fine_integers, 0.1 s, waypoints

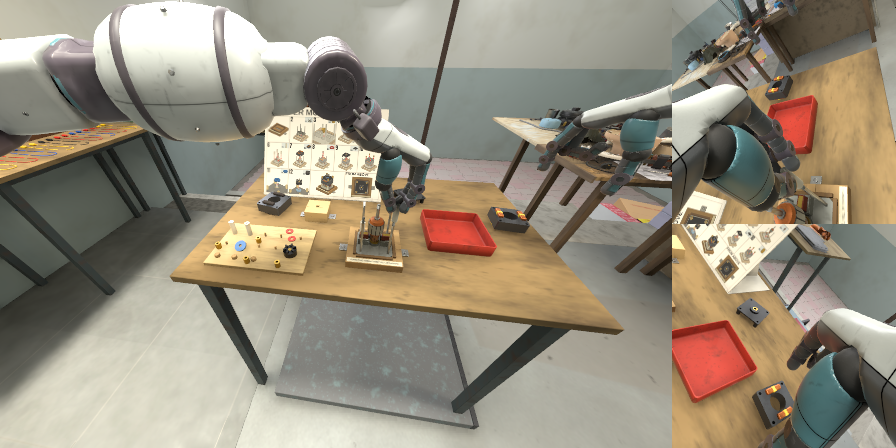R 725 -450 220, 0 1 -100, 87 49 0, 63, tips 21 1 153, 21 114 155, 9 55 93. L 658 -88 173, 3 -6 -100, -43 90 -7, 1, tips 21 -46 153, 34 -67 155, 9 -68 155. Base. Head 4 38. Camera 265 6 419, 79 6 -61, 7 -100 0
72464,-45009,21982,-15930,-27060,-103,6323,2106,88,15316,2101,11437,15462,853,5465,9274,65847,-8830,17320,-6888,30442,-988,78,2103,-4605,15277,3416,-6691,15460,896,-6756,15484,0,0,0,745,6608

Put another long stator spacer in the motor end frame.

72429,-45013,21936,-15930,-27061,-101,6275,2113,119,15317,2105,11423,15460,855,5430,9215,65847,-8830,15320,-6885,30444,-990,0,2060,-5070,15214,3297,-6476,15366,841,-6465,15293,-14,4,-1,671,6617
